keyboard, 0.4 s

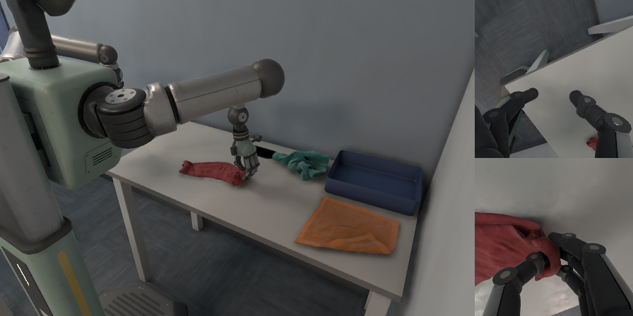R 28 674 994, 14 98 -12, 72 -18 -67, 3, tips 0 -12 145, 23 2 146, 0 9 148, -23 -2 145. L -503 591 1243, 0 100 0, 88 0 47, 42, tips 0 31 145, 23 -103 129, 0 -29 147, -23 -103 129. Base. Camera 726, -1 52 85, 100 1 0

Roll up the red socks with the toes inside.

R> a2 r1 w3 k1 l1 x3
